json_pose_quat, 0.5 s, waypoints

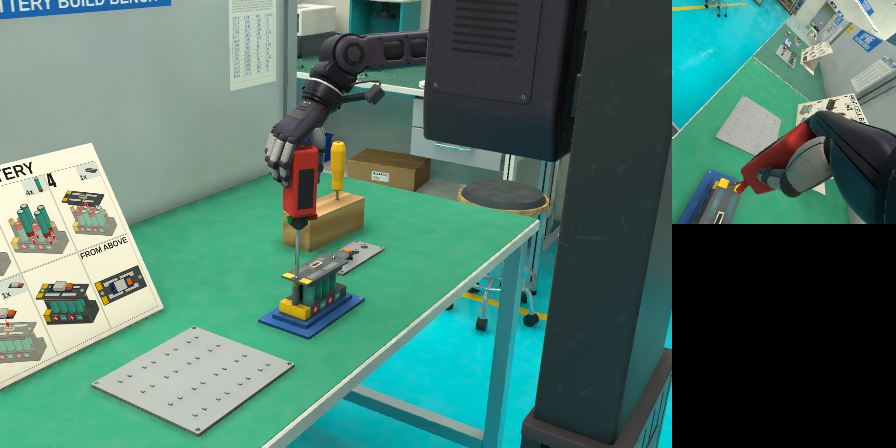R 400 -101 252, 1 1 -100, 22 97 1, 33, tips 23 17 104, 13 63 105, 2 61 104, -11 58 102, -23 59 92. Base. Camera -261 820 605, 51 -79 -35, -83 -55 3
{"arm": {"position": [0.400, -0.101, 0.252], "rotation": [0.003, 0.112, 0.994, 0.003], "gripper": 0.033, "thumb": [0.023, 0.017, 0.104], "index": [0.013, 0.063, 0.105], "middle": [0.002, 0.061, 0.104], "ring": [-0.011, 0.058, 0.102], "little": [-0.023, 0.059, 0.092]}, "base": [0.000, 0.000, 0.000]}

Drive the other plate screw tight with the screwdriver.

{"arm": {"position": [0.400, -0.101, 0.254], "rotation": [0.002, 0.068, 0.998, 0.004], "gripper": 0.018, "thumb": [0.016, 0.062, 0.081], "index": [0.016, 0.035, 0.095], "middle": [0.003, 0.049, 0.100], "ring": [-0.010, 0.054, 0.101]}}
